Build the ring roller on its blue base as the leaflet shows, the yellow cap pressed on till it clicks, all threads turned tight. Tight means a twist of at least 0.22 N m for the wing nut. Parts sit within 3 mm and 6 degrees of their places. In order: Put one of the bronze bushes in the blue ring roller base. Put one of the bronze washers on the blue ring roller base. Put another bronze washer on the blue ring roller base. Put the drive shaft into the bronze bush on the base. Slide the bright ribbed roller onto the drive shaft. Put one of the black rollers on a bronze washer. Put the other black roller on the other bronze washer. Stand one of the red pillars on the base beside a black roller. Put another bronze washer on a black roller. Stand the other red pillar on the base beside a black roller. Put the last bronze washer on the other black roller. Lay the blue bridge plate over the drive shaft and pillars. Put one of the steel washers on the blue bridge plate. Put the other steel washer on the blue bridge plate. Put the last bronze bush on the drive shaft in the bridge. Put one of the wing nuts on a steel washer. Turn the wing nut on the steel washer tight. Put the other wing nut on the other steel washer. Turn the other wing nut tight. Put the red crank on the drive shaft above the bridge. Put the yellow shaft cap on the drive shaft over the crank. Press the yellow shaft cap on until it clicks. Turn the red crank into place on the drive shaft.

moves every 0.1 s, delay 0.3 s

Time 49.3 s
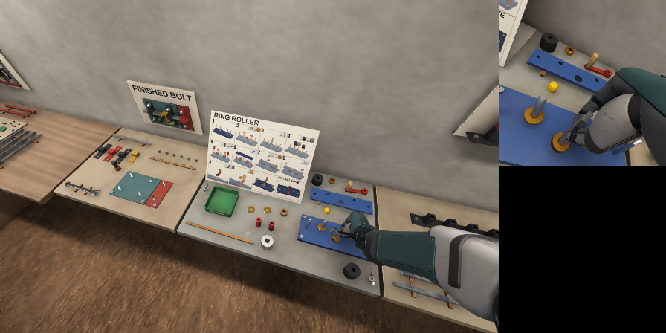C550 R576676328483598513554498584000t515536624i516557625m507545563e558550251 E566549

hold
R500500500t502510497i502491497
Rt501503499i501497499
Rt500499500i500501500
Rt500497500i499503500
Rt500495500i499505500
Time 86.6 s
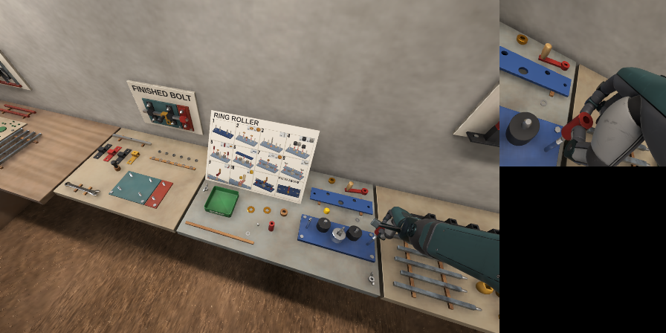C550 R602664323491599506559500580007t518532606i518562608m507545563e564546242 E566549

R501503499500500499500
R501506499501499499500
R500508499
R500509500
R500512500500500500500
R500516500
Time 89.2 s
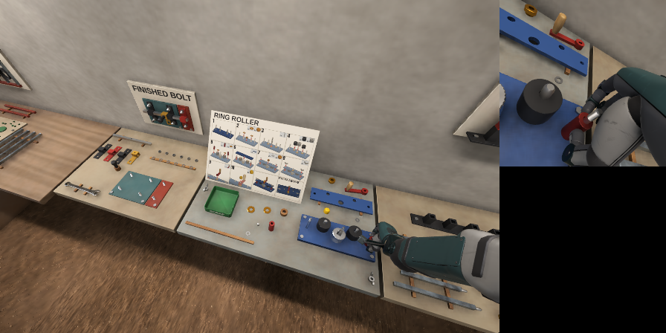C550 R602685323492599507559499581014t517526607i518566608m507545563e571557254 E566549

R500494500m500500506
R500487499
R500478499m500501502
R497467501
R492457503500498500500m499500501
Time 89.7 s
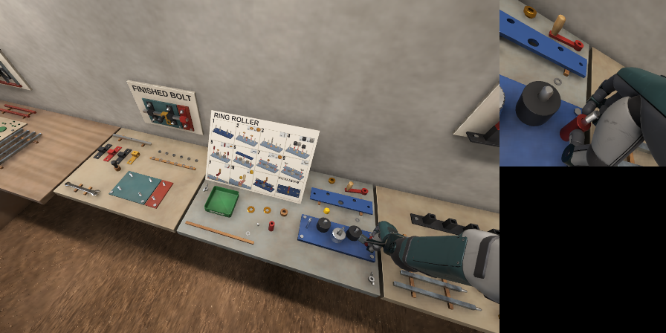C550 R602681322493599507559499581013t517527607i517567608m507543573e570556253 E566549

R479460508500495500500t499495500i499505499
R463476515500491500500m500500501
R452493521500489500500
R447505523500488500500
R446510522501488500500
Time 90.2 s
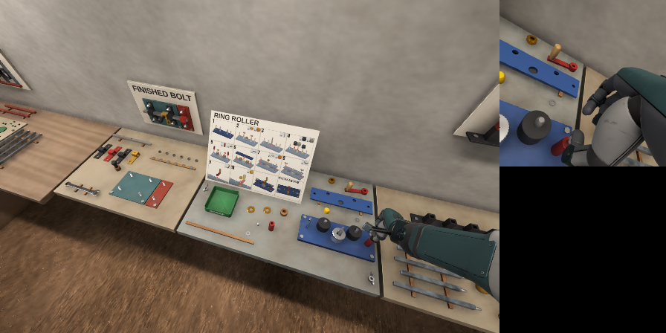C550 R591664327492599507551498586019t516523607i517571607m506543574e562547244 E566549

R446512522501488500500
R446513523501488500500
R445513523501488500500
R445513522501489500500
R446512521501489501500
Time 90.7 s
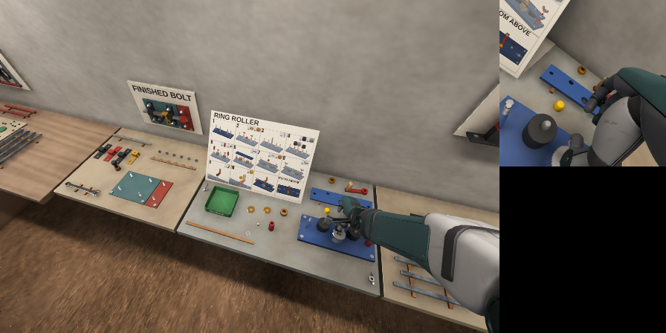C550 R567669338492599506533497594020t516522607i517572607m506543574e553550252 E566549

R446512522501490500500
R446512522501490500500
R446513522501490500500
R446513521501490500500
R452517518501492501500
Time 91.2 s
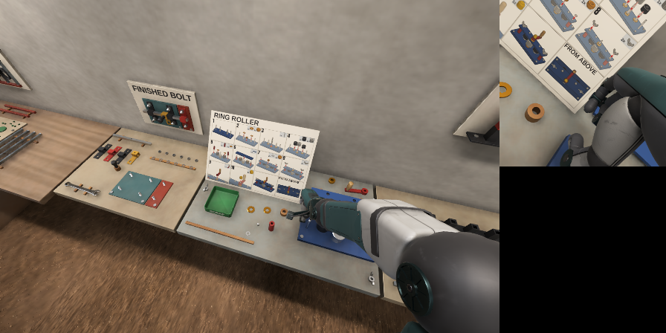C550 R537677351491599505512496599020t516522607i517572607m506543574e543557262 E566549

R462523514501494501500
R476524509501496500500
R489519504
R497511501
hold
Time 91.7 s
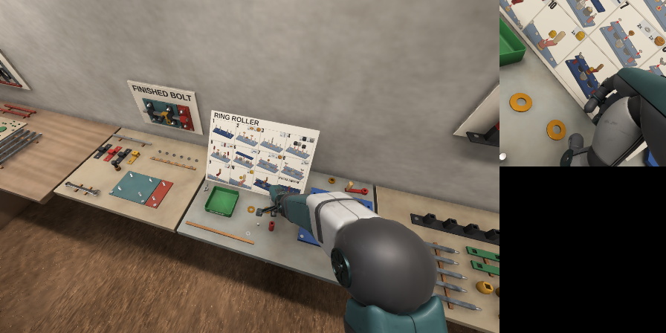C550 R518686359490599504500496600020t516522607i517572607m506543574e534569271 E566549

R500501499
hold
hold
R499508500
R499516501
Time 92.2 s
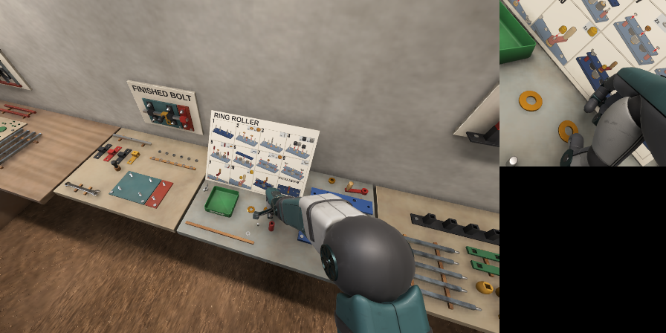C550 R517689359490599505500495600020t516522607i517572607m506543574e534571272 E566549

R499518501
R500514500
R500508499
hold
R500502500500500500500t501505500i501495500
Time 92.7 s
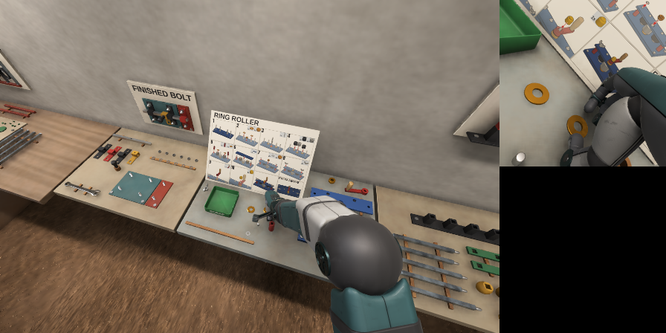C550 R517696359490599505500495600021t516522607i517572607m506543574e533575275 E566549

hold
hold
Ri500495500
hold
Rt500498500i499500500
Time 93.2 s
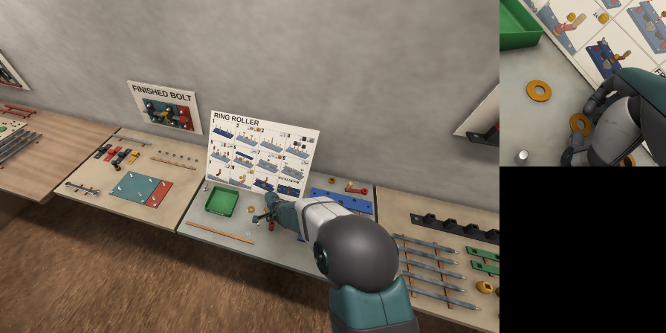C550 R517696359490599505500495600014t517526606i518567607m506543574e533576275 E566549

Rt500500499i500498499m500500499
Rt500501499i501497498m500500497
R501500499
R501496499t500503500i500496499m500500497
R500491499i500496499m500500497
R500482500m500500497
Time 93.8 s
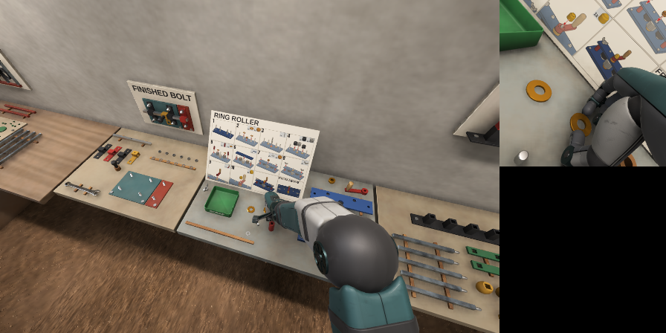C550 R517696359490599505500495600014t517526606i518566607m507544572e533576275 E566549

R502474499m500500497
R512467495500502500500
R525465490500505500500m500500497
R537470486500507500500
R545478483500508500500
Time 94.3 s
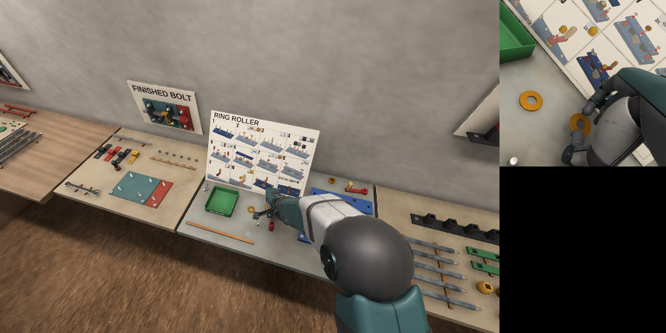C550 R520684358490599505502495600014t517526607i517566608m507544568e535568270 E566549

R549484481500509500500m500501498
R551487481500510500500
R552489481499510500500
R552489481499510499500
R552488481500510499500
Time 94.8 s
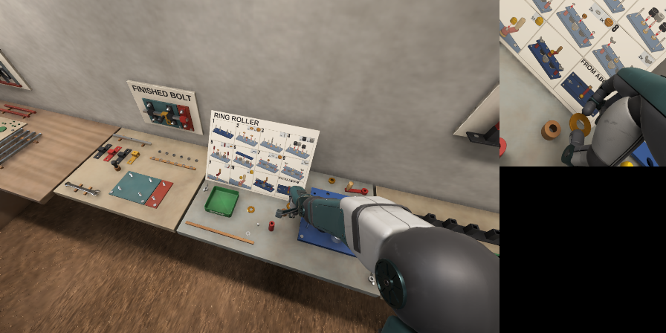C550 R541674349490599507516494599014t517526607i517566608m507544565e544556260 E566549

R552488480500511500500
R552489480499511500500
R553490480499511500500
R553491481500511499500
R551496481500510499500
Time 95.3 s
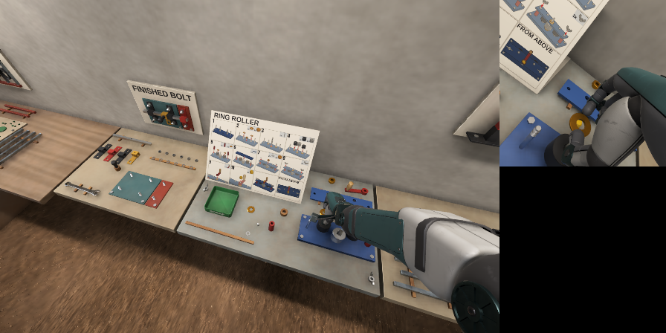C550 R570668338492599509537495593014t517526607i517566608m507545564e554550251 E566549

R539510485500508499500
R525522491500505500500
R513523496
R505517498500501500500
R502508498
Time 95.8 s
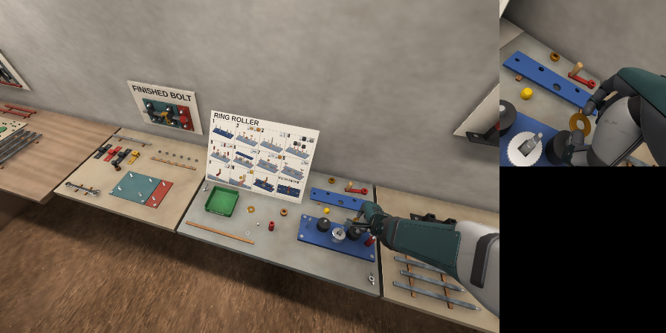C550 R589670331493599510549495587014t517526607i517566608m507545564e562550249 E566549

R501502499
hold
hold
R500503500
R501507500
R501509500
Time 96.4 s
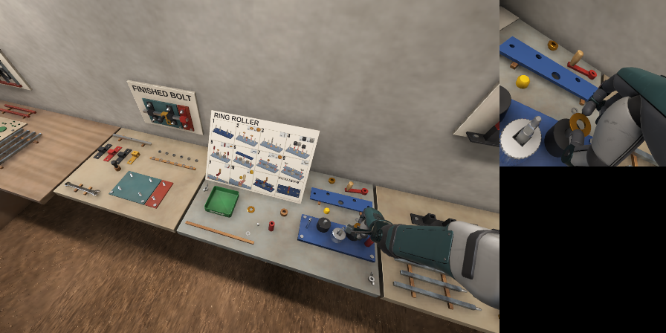C550 R590675330493599510550495586014t517526607i517566608m507545564e563552252 E566549

R500509500
R500509499
R500510499
R500509500
R500505500
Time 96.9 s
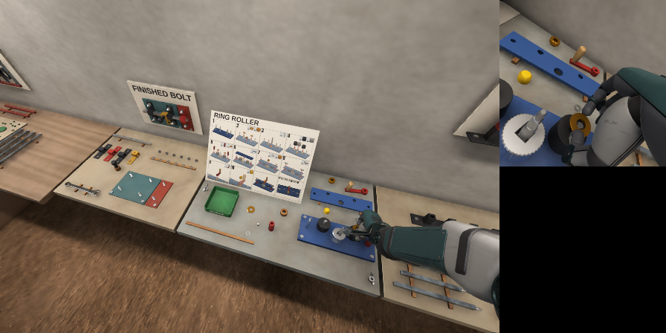C550 R590679330494599510550495586014t517527607i517566608m507545564e565555254 E566549

R500502500
hold
hold
hold
Rt500501499i500498499
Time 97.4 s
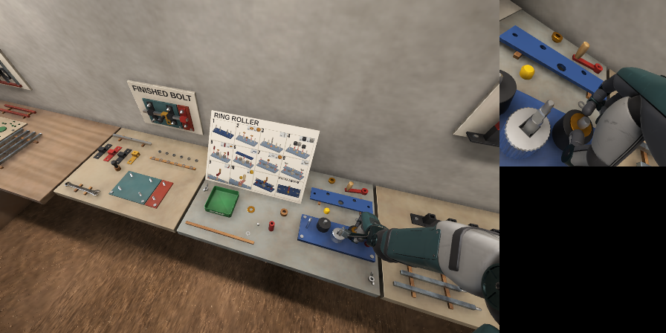C550 R590682330494599510550495586014t517527607i517566608m507545564e565556256 E566549

Rt500499500i500499500
Rt500498500i500502500
Rt499495500i499505500
Rt499495500i499506500
Rt499497500m500499504
Rm500500506
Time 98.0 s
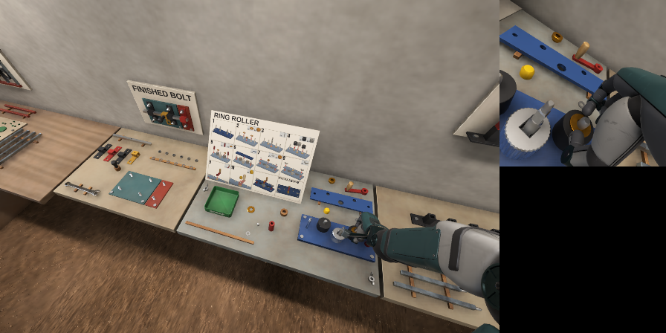C550 R590682330494599510550495586019t517523607i517569608m507545564e565556256 E566549

Rm500500506
R500498500m500500506
R500494500
R500488499
R500480499m500500501
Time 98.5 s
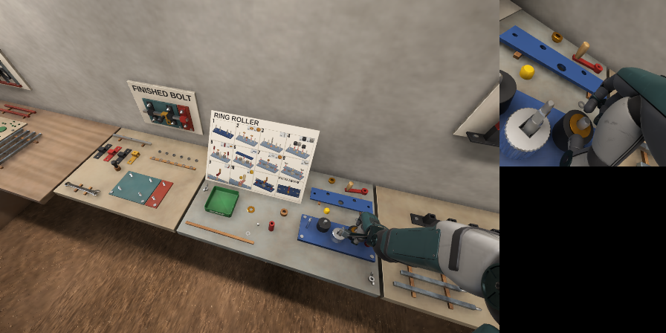C550 R590682330494599510550495586022t516521607i517572608m507544571e565556256 E566549

R495470501500499500500m500500501
R485463502499497500500
R471469503499494500500t501505500i501495500
R456484505499491500500
R447499507499489501500
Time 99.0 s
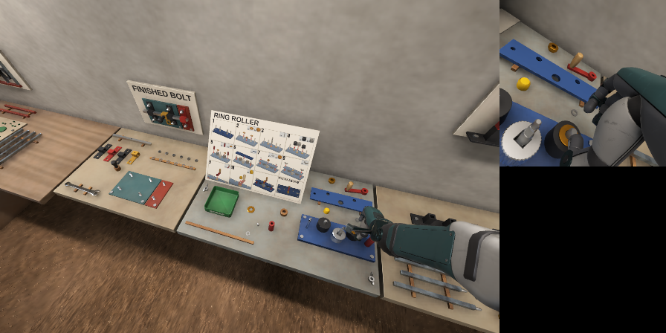C550 R588669331493599509548495587022t516521607i517572608m507544574e561549248 E566549

R444506508499488501500t500501499i500499499m500500499
R443510507499488501500t500501500m499500500
R443511507499488501500t500499499i500498499
R443511508499488501500t500501500i500500501m500500501
R443511507499489501500i500498500m501500500
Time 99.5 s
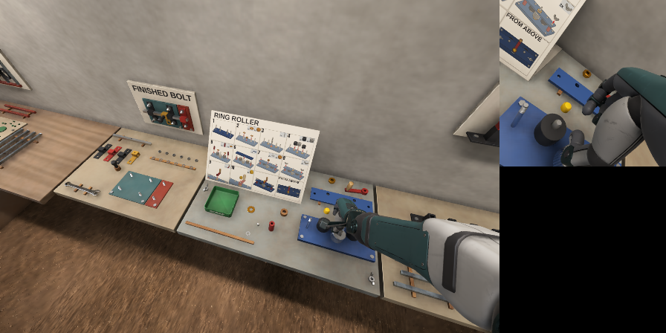C550 R562667334491599506531497595014t517526606i517567607m506544574e551547248 E566549

R443510507499489501500t500500501i500500501
R443511507499489500500t500500501
R447512506499489500500i500501500m499500500
R455515505499491500500
R468516503500494501500
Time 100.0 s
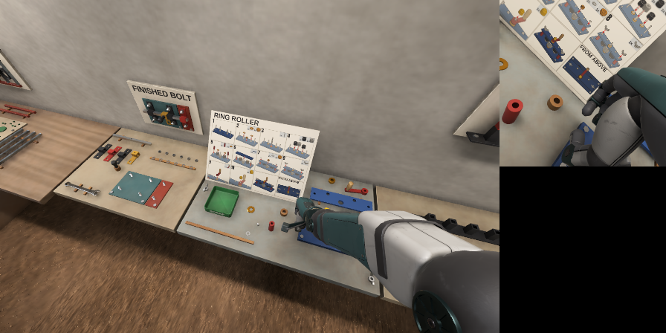C550 R533673338490599502510499600013t517527607i517566608m507544574e541551255 E566549

R484515501t500500499
R495510500
hold
hold
hold
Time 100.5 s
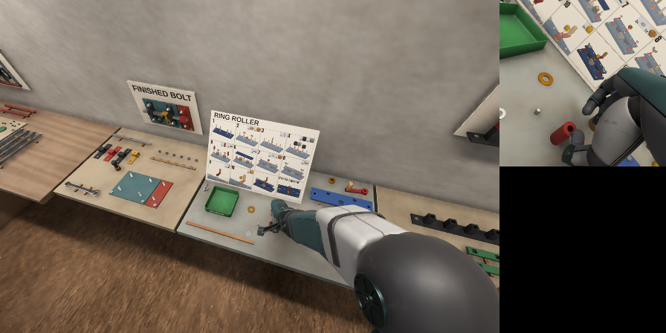C550 R520681340490599500501500600013t517527606i517567608m506544574e535557260 E566549

R499508500
R499515500
R499518500
R500516499
R500510499
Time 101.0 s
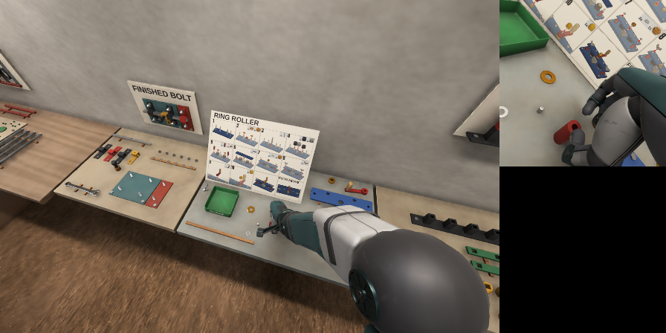C550 R519685340490599500501500600013t517527606i517567608m506544574e535559262 E566549

hold
hold
Rt500505500i500495500
hold
Ri501495500
Ri501495500
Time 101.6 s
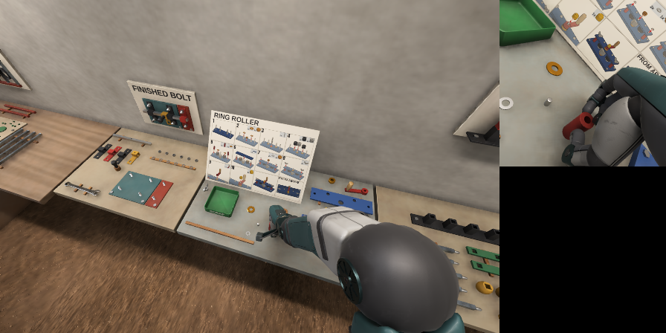C550 R519689339489599500501500600013t517527606i517567608m506544574e534561265 E566549

Rt500497500i500499499
Rt500500499i500498498m500500499
Rt501503498i501496497m501500497
Ri501495498
R501498500t501505498i501494498m500500497
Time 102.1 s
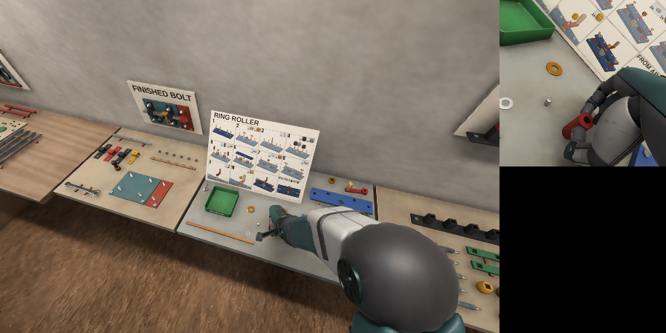C550 R519688339489599500501500600009t517529606i518562608m506544574e534561265 E566549

R501491500m500500497
R501484500m500500497
R508476500500501500500m500500497
R518472499499504500500t500504498m500500497
R531469499500506500500
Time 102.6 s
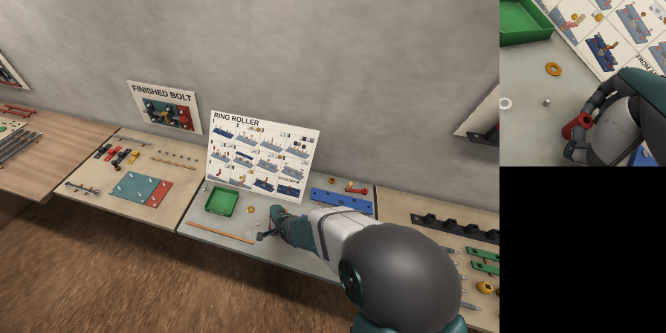C550 R519686339489599500501500600006t518531606i518562608m506544569e535559263 E566549

R543468499500509500500m500500497
R548468499500510500500
R548470499500510500500
R545475500500509500500i501493497m500501498
R540484500499508500500
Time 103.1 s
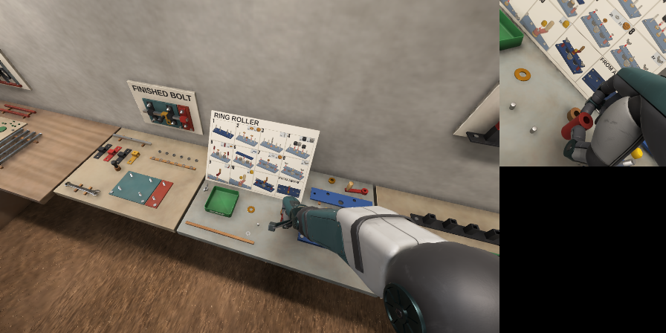C550 R536669339489599502513500599006t518531606i518562608m506544565e542550253 E566549

R525497500
R510507500500501499500
R502508500
hold
R501500499
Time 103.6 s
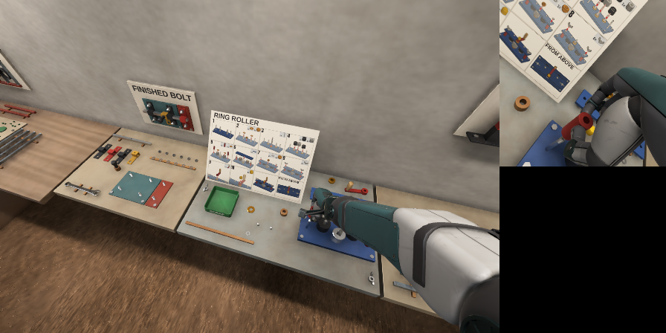C550 R551663339490599502524500597007t518531606i518562608m506545563e547547249 E566549

hold
R500500500
R500502500
R501505500501500500500
R501508500
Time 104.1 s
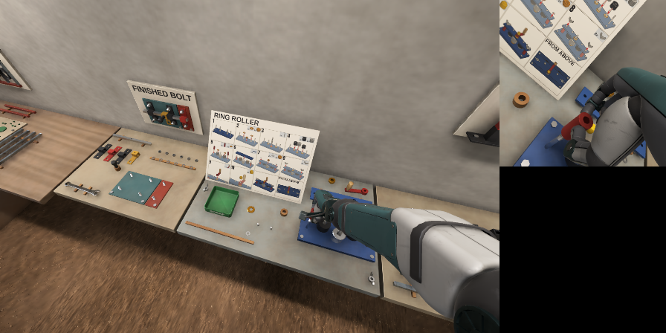C550 R552665339490599502524500597007t518531606i518562608m506545563e548548249 E566549

R500510500
R500512500
R500516500
R500518500
R500518500
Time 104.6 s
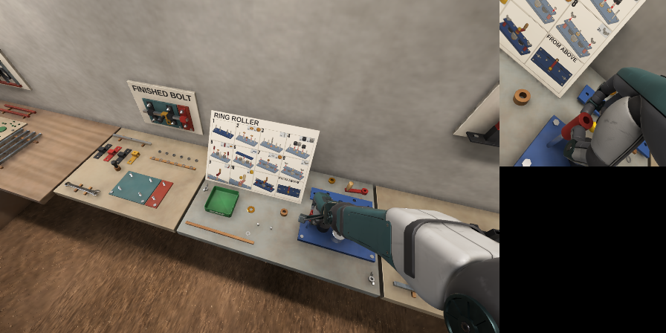C550 R552669339490599503524499597007t518531606i518562608m506545563e548550252 E566549

R500518499
R500518499
R500518500
R500518500
R500512500
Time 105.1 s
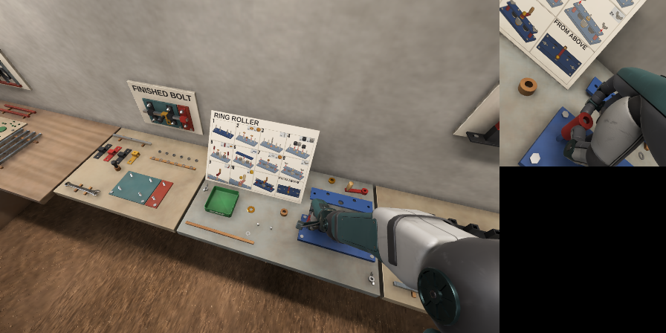C550 R552679339490599503524499597007t518531606i518562608m506545563e549555259 E566549

R501507500
hold
hold
R500500500t498504498
hold
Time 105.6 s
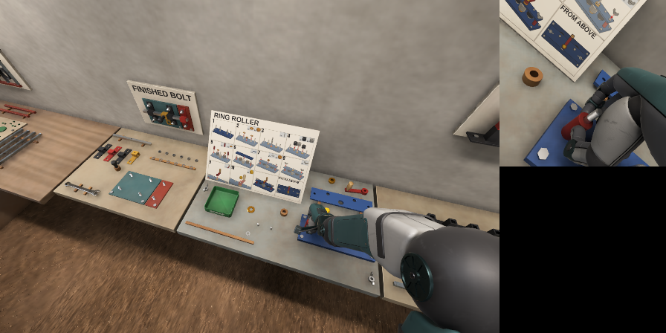C550 R552685339490599503524499597007t518531606i518561608m506545563e549558262 E566549

Rt499503499i501495498
Rt500501499i500498499
Rt501499500i500501500
Rt501496501i500503500
Rt500495501i499505500
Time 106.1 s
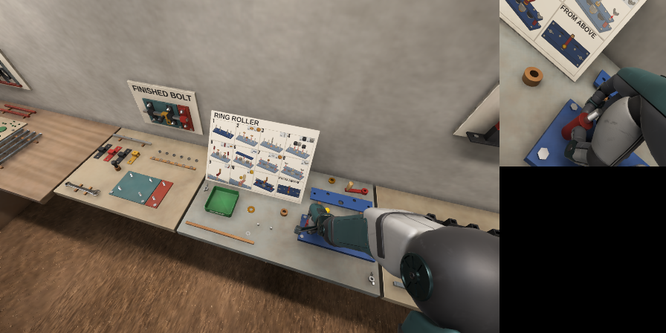C550 R552685339490599503524499597007t517531607i518561608m506545563e549558262 E566549

Rt500496500
Rt500499499m500499503
Ri500501500m500499507
Rm500498507
R500497499t499500500m500499507
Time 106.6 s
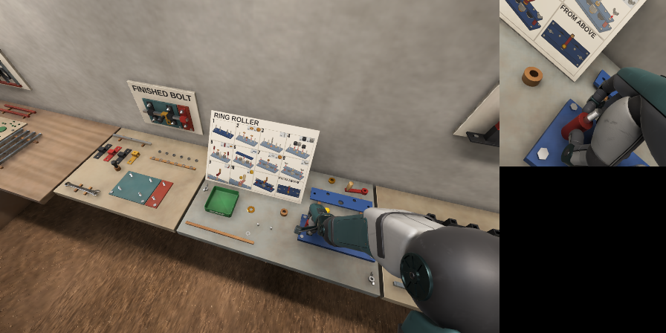C550 R552685339490599503524499597014t518526607i517567608m506544564e549558262 E566549

R500492499m500500505
R500485500m500501504
R498480501
R489476504500498500500
R477475509501495500500t499495500i499505499
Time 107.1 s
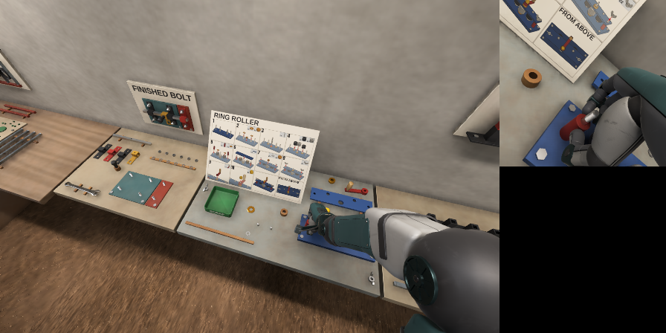C550 R552682339490599503524499597013t517527606i517567608m506543573e549556260 E566549

R465486514501492500500
R456500517501491500500t500496500
R452509519501491500500
R452512519501491500500
R452513519501491500500
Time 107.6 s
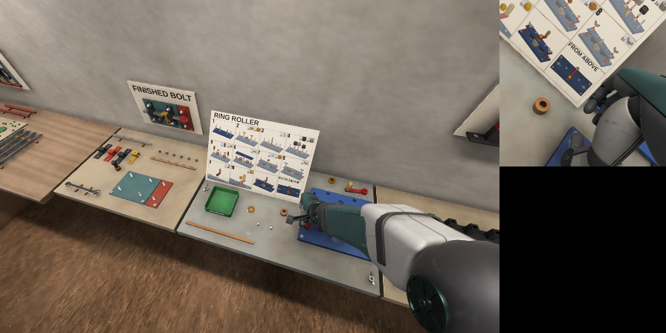C550 R539674345490599503514498599020t516522606i517572607m506544574e543554258 E566549

R451513519502491500500
R451513518502492500500
R453514517502492500500
R461516514501494500500
R471518511501496501500
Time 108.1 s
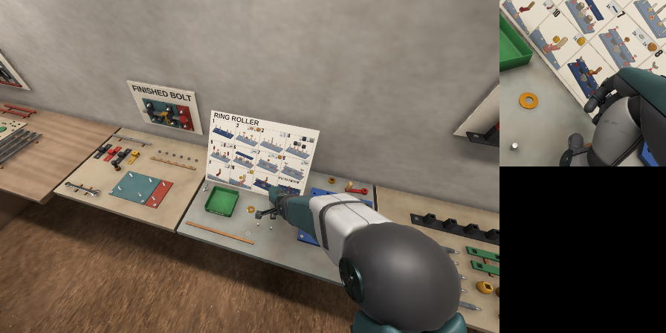C550 R514680355490599503497496600021t517522606i517572607m506544574e533564267 E566549

R483516506501498501500
R493512501
hold
hold
R501500500
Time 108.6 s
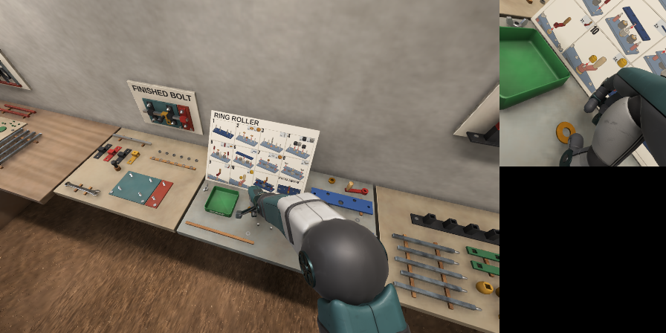C550 R501689360489599504490495599021t517522606i517572607m506544574e527573272 E566549

hold
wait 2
R499508500
R499516501
R499518501
R500514500
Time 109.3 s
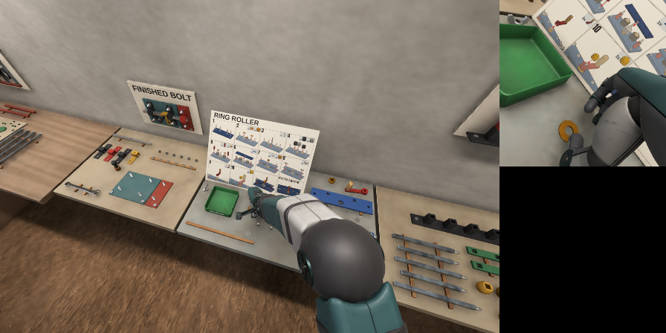C550 R501691360489599504490495599021t517522606i517572607m506544574e526574273 E566549

R500507499
hold
Rt501505500i501496500
hold
Ri500496500
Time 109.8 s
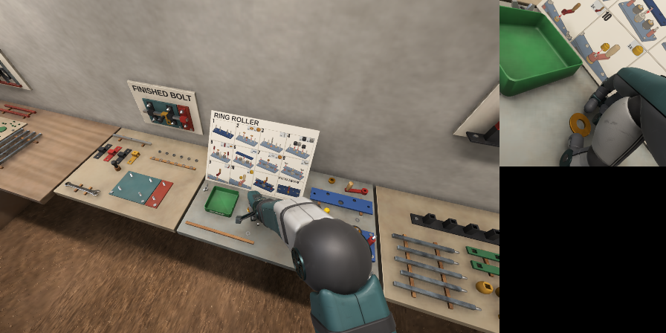C550 R501696360489599504490495599021t517522606i517572607m506544574e526578275 E566549

Ri500496500
Ri500496501
Ri500498501
Rt499499500i500499499
Rt500501499i501498498m500500497
